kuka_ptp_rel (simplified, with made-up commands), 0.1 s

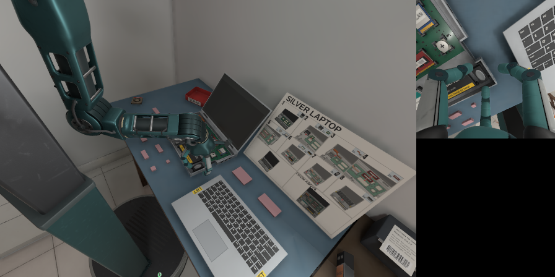R joints 65 -14 111 32 -80 112, 227 -209 837, -6 -5 -100, -100 -1 6, 55, tips 0 -36 153, 30 18 152, -31 18 152. Torso joints 777. Base. Camera -140 -401 1419, 63 29 -72, 49 -87 8

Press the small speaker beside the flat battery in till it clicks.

GRIP(54.6)
